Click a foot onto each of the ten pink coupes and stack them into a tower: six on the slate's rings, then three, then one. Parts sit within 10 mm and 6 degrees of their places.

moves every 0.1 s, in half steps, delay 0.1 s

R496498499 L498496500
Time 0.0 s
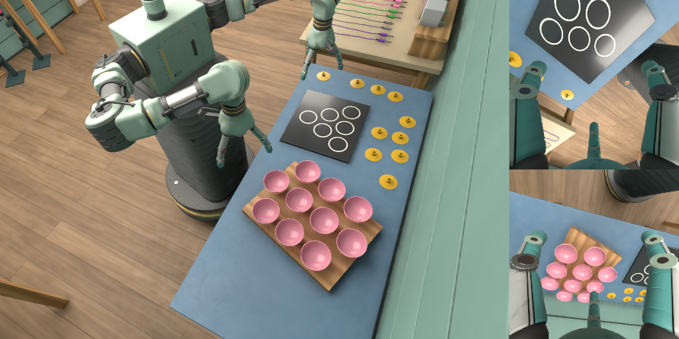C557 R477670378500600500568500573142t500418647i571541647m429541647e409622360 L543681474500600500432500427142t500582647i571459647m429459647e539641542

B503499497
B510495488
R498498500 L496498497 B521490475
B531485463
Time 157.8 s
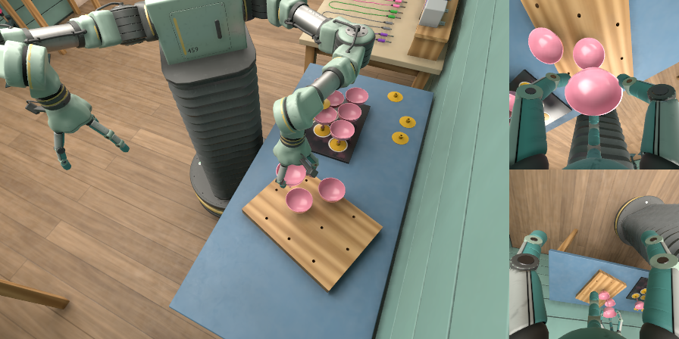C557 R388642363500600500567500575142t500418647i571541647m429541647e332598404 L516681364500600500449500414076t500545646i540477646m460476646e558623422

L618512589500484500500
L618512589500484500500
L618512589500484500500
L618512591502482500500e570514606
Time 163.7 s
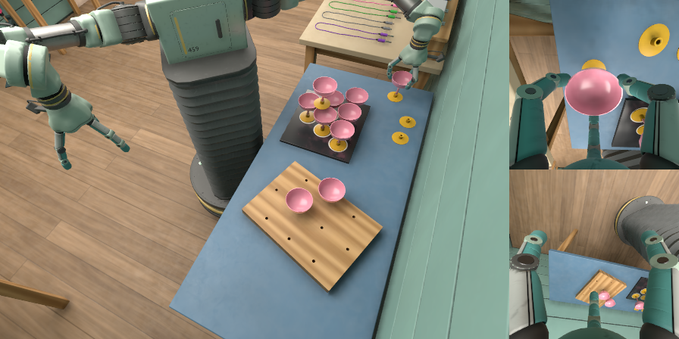C557 R388642363500600500567500575142t500418647i571541647m429541647e332598403 L632713485499600500512500401076t500545646i540477646m460476647e582628526

hold
L498504502
L498508502t500491499i487507498m513508498
L498510502t500497500i495502500m504503500
L498510500t500501500i501500500m499500500
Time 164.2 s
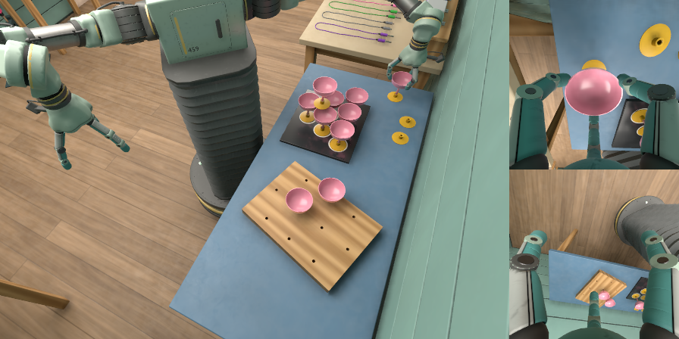C557 R388642363500600500567500575142t500418647i571541647m429541647e332598403 L632714485499600500513500401077t500546646i540477646m460476647e583628526

L498526502t500502500i502499500m498499500
L498550502t500503500i503499500m498498500e506518479
L498574502i502499500e513520464
L498584502t500502500m499499500e515516454
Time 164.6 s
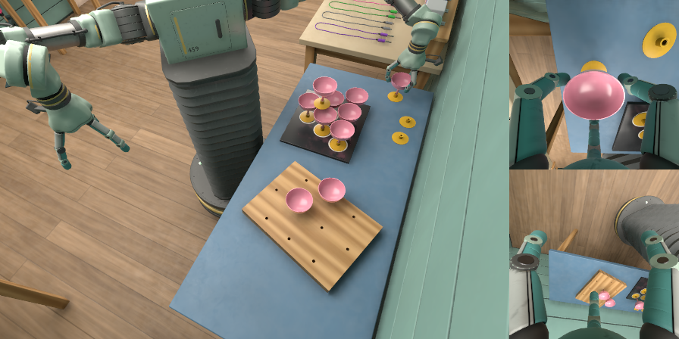C557 R388642363500600500567500575142t500418647i571541647m429541647e332598403 L632720485499600500512500401082t500549647i543476647m457475647e584630523

L499576504500500498500e518506446
L499562504e516502448
L499546506e512502455
L499534506t500504500i504498500m496498500
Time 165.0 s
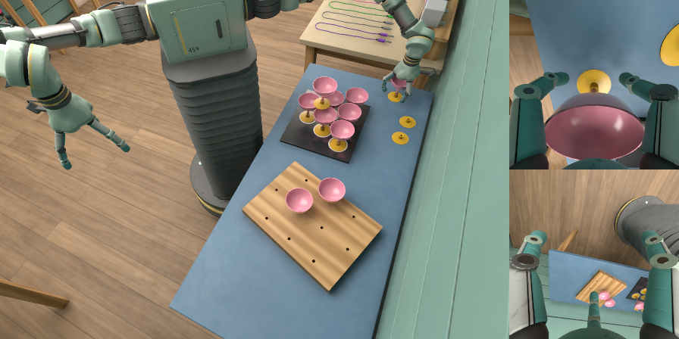C557 R388642363500600500567500575142t500418647i571541647m429541647e332598403 L632732485499600500513500401084t500550647i543475647m457475647e586631517

L499532508t500505500i504497500m496498500
Lt500504500i503498500
L497510506t500502500
L496484501i499500501
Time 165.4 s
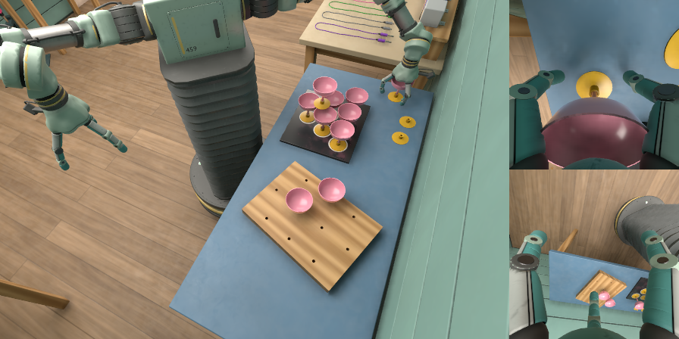C557 R386642363501600500567500575142t500418647i571541647m429541647e332598403 L633733485501600499513499401098t500557646i550471646m450471646e586631514

Re500502500 L496450501t500497501i497501501m502502501e489482539
L498414502t500492500i490505500m509505500
L498394502t500492500i491505500
L496398501t500493500i492505500m508505500
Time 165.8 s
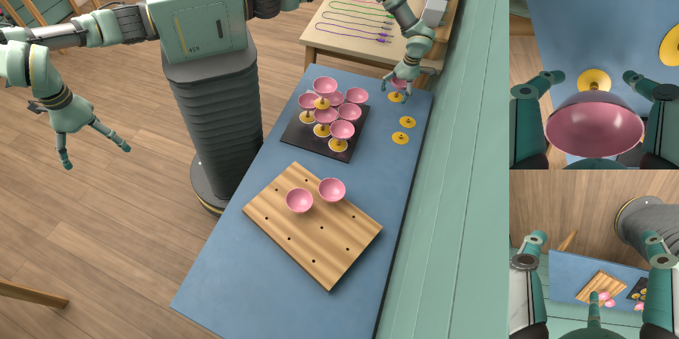C557 R389642363500600500567500575142t500418647i571541647m429541647e332598403 L633726485499600500513500401087t500552646i544474647m455474647e584627522

L496430501t500504500i505498500m496498500
hold
hold
Lt500495500i496502500m504502500
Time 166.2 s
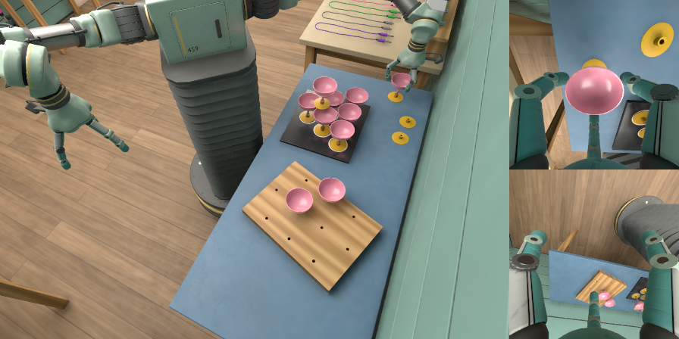C557 R388642363500600500567500575142t500418647i571541647m429541647e332598403 L632715485500600500512500401090t500553646i546474647m455474647e583625525

Lt500495500i495502500m504502500
L498496502t500495500m504502500
Lt500495500i496502500m504503500
Lt500495500i496503500m504503500
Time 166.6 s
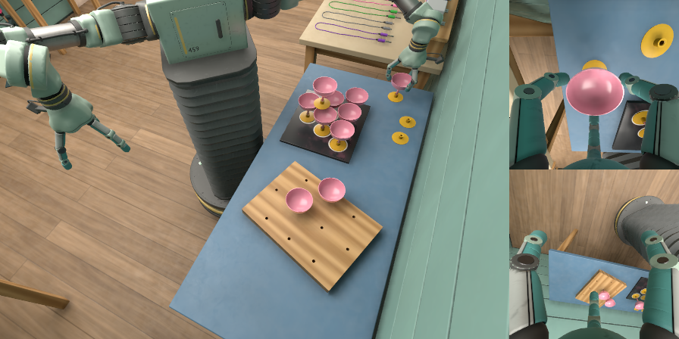C557 R388642363500600500567500575142t500418647i571541647m429541647e332598403 L632715485500600500513500401081t500549646i542475647m458476647e583625525

Lt500499500i499501500m501501500
Lt500495499i493505499m508504499
Lt500489498i486508497m514508497
L498492502t500486498i482510496m518510496
L496470501
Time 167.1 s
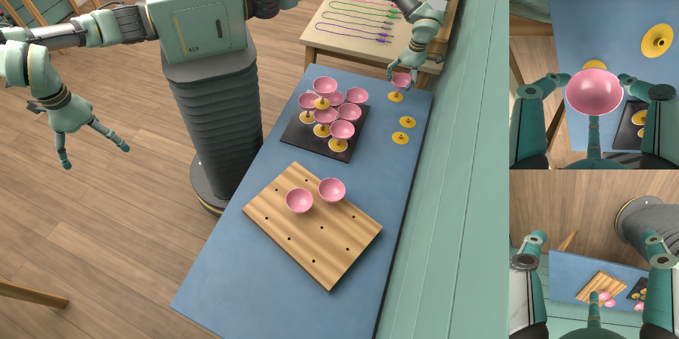C557 R388642363500600500567500575142t500418647i571541647m429541647e332598403 L632715485500600500513500401075t500546646i540477646m461477646e583625525

L494442499500502500500
L485406495500506500500m516510497
L470382488500510500500e481476539
L441380477500512500500
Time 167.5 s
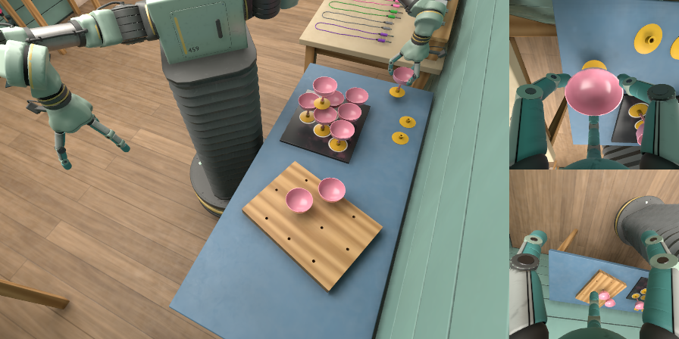C557 R388642363500600500567500575142t500418647i571541647m429541647e332598403 L631703484500600500510500400075t500545646i540477646m461477646e581622529

L417390464500512500500
L395416452500512500500
L380438445500512500500
L370454442500512500500e494494509
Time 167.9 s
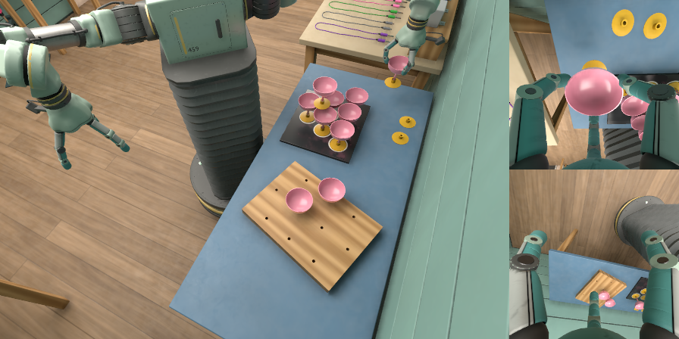C557 R388642363500600500567500575142t500418647i571541647m429541647e332598403 L618689478500600500504500400075t500545646i540477646m461477646e578619534

L366462441500512500500e500502500
L366464441500512502500
L366468441500512502500
L366466441500514502500
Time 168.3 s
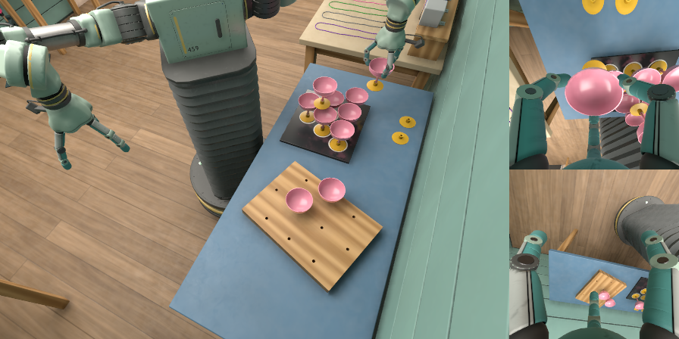C557 R388642363500600500567500575142t500418647i571541647m429541647e332598403 L594682467500600500496500400075t500545646i540477646m461477646e578618535

L370468442500512502500e525514454
L391472452500510502500
L415478464500508502500
L449486478
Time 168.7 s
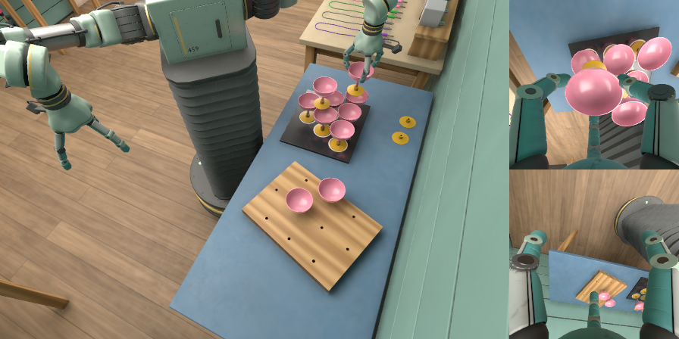C557 R388642363500600500567500575142t500418647i571541647m429541647e332598403 L577678459500600500490500400075t500545646i540477646m461477646e580619530

L471492491
hold
hold
hold
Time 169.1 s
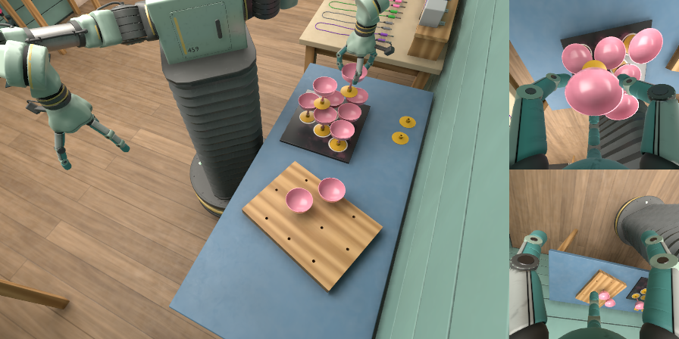C557 R388642363500600500567500575142t500418647i571541647m429541647e332598403 L572677457500600500489500401075t500545646i540477646m461477646e582620527

hold
L498520500
L496542501
L496560501
L496560501
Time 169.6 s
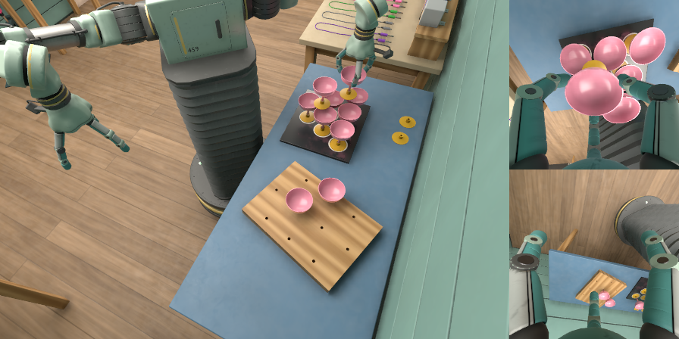C557 R388642363500600500567500575142t500418647i571541647m429541647e332598403 L571683457499600501489501401075t500545646i540477646m461477646e582620526

L498544502500500498500
L498528502
hold
L498502502500500500500
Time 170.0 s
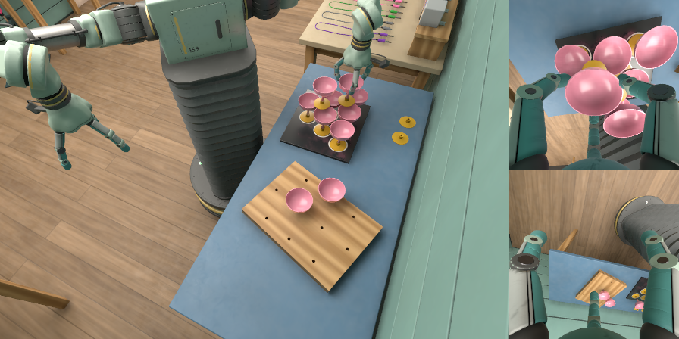C557 R388642363500600500567500575142t500418647i571541647m429541647e332598403 L571689457500600501489501401075t500545646i540477646m461477646e583621525

hold
L500500502
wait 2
Lt500494499i491504499m508506499
Lt500500501i500500501m501500500
Lt500502500i501499500m499499500
Lt500502500i502499500m498499500
Lt500503500i503499500m497498500
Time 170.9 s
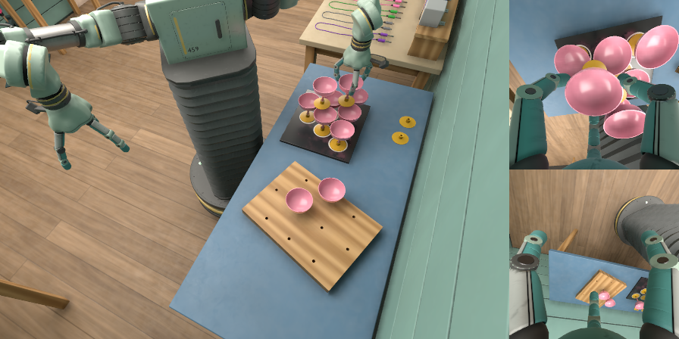C557 R388642363500600500567500575142t500418647i571541647m429541647e332598403 L571689457500600501488501401079t500547647i541476647m459476646e583621525

Lt500505500i505498500m495497500
Li504498500m496498500
Lt500503500
hold
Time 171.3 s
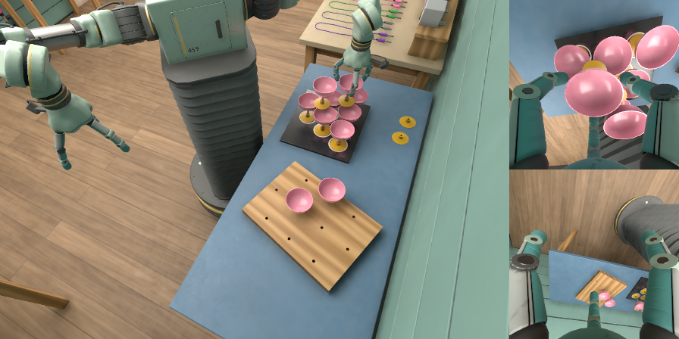C557 R388642363500600500567500575142t500418647i571541647m429541647e332598403 L571689457500600501488501401087t500552647i545474647m455474646e583621525

hold
L498484502t500502500i502499500m498499500
L498462502
L497438493t500502500i502499500
L493418480
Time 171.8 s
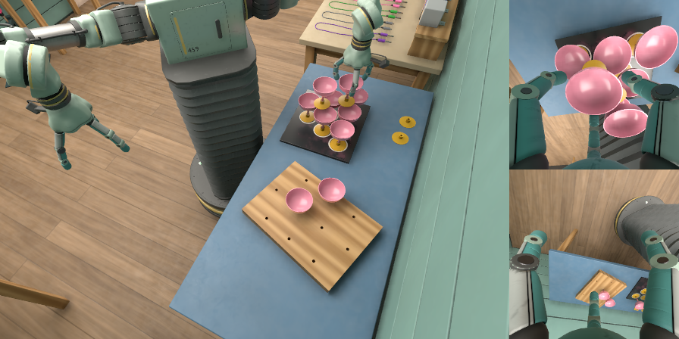C557 R388642363500600500567500575142t500418647i571541647m429541647e332598403 L571687457500600501488501401092t500554647i547473647m453473646e583620525

L486428453
L476458420
L467496394
L463524377
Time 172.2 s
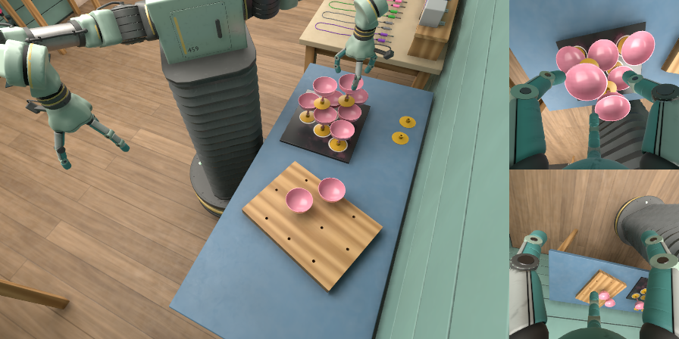C557 R388642363500600500567500575142t500418647i571541647m429541647e332598403 L569676448500600501488501401093t500555647i547473646m453473646e587623513

L462538373
L462544373e513544354
L460546375
L460544373
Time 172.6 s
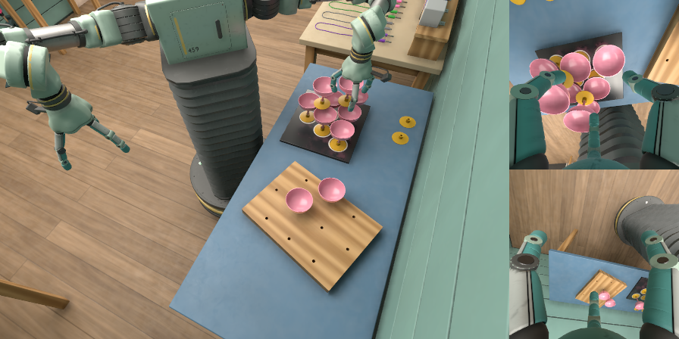C557 R388642363500600500567500575142t500418647i571541647m429541647e332598403 L563683427500600502488501401093t500555647i547473646m453473646e589630489

L460544373498500500500
L462546373
L462546373
L462546373
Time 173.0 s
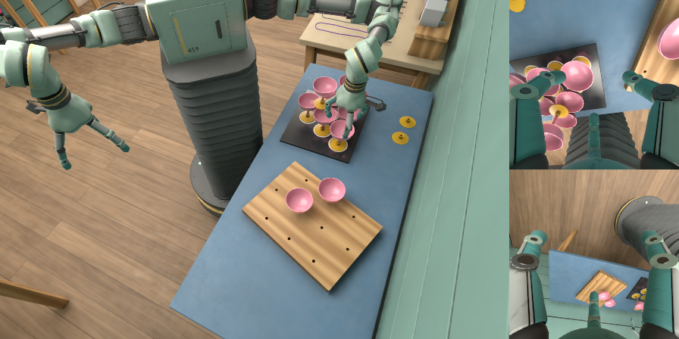C557 R388642363500600500567500575142t500418647i571541647m429541647e332598403 L557691406500600501489501401093t500555647i547473646m453473646e586637467

L462546373
L462544373
L464546375
L464544375
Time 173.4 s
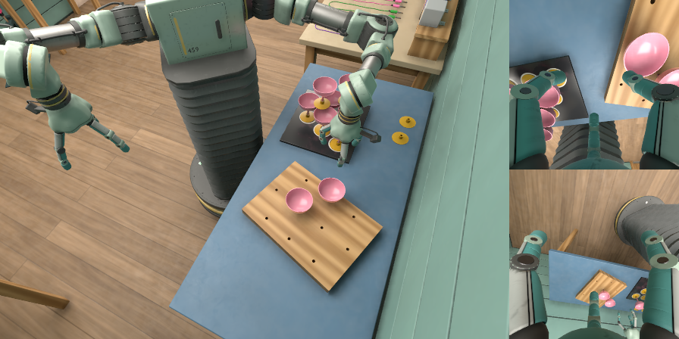C557 R388642363500600500567500575142t500418647i571541647m429541647e332598403 L551699385500600501489501401093t500555647i547473646m453473646e577642447

L468540388
L472532409
L481520440496500499500
L490510468
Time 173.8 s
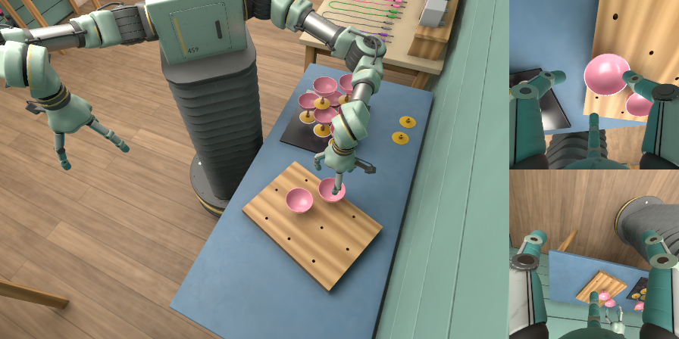C557 R388642363500600500567500575142t500418647i571541647m429541647e332598403 L545705366500600501489501401093t500555647i547473646m453473646e566645433

L498502487
hold
hold
L500498502
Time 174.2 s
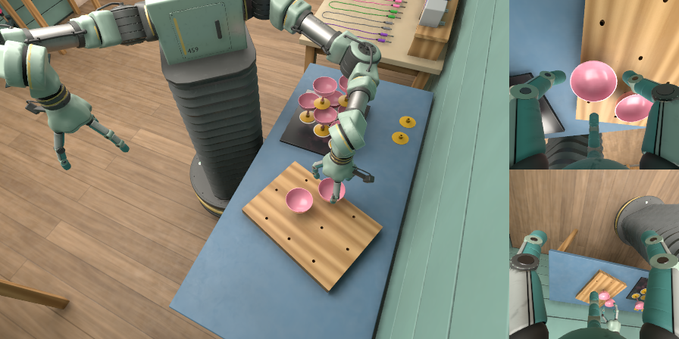C557 R388642363500600500567500575142t500418647i571541647m429541647e332598404 L545706363500600500489500401093t500555647i547473646m453473646e565645431

hold
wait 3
L501498504
hold
L501498504
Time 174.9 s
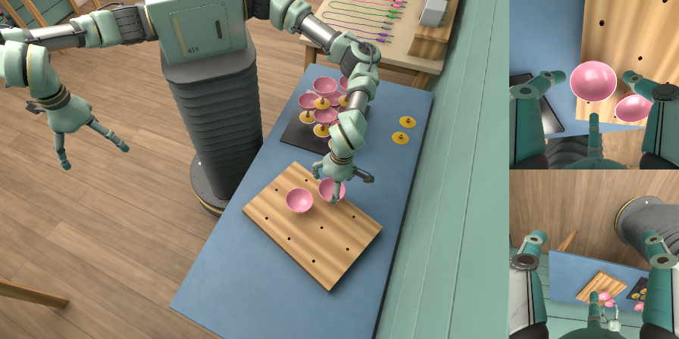C557 R388642363500600500567500575142t500418647i571541647m429541647e332598403 L545707363500600500489500401093t500555647i547473646m453473646e565645432

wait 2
L501514504
L504530503
L504544503
L502542502
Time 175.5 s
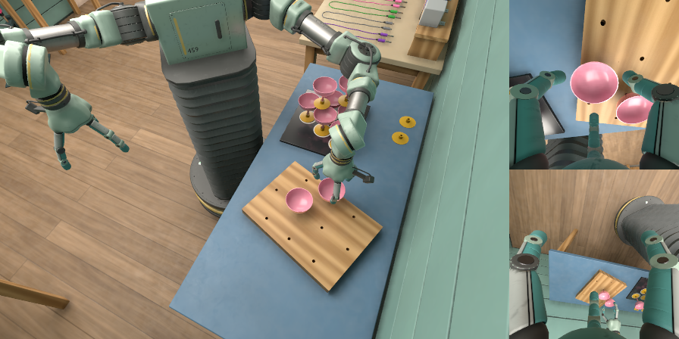C557 R388642363500600500567500575142t500418647i571541647m429541647e332598403 L545710364500600500489500401093t500555647i547473646m453473646e565647432

L500530502
hold
hold
Lt500495500i496502500m504502500
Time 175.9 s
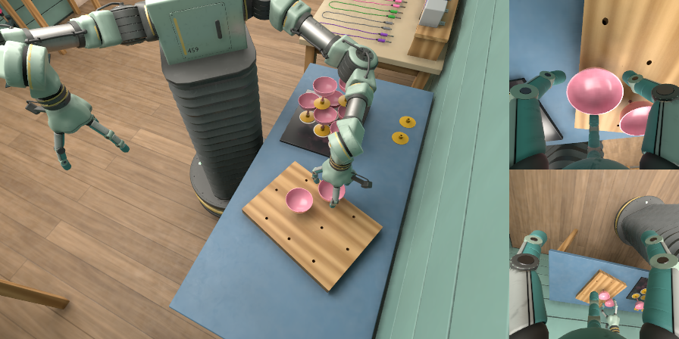C557 R388642363500600500567500575142t500418647i571541647m429541647e332598403 L545715363500600500489500401093t500555647i547473646m453473646e564650432

Lt500489500i490506500m509506500
Lt500496500i495503500m505503500
Lt500499500
Lt500497500i497502500m503502500
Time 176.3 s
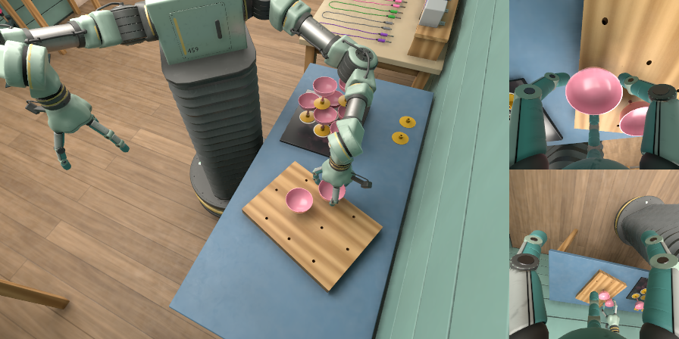C557 R388642363500600500567500575142t500418647i571541647m429541647e332598403 L545715363500600500489500401080t500548647i542476647m458476646e564650432

Lt500491499i489506499m510506499
Lt500486498i483510497m517510497
Lt500486497i482510496m518510496
L499492504
L499474504
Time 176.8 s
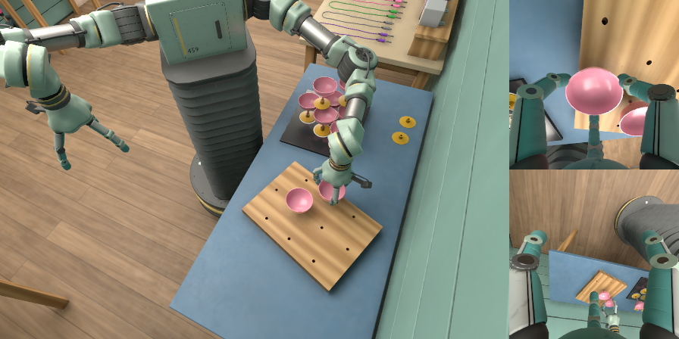C557 R388642363500600500567500575142t500418647i571541647m429541647e332598403 L545715363500600500489500401075t500545646i540477647m460477646e564650432

L501450504
L507426507500494500500
L518416515500488500500
L542430538500478500500
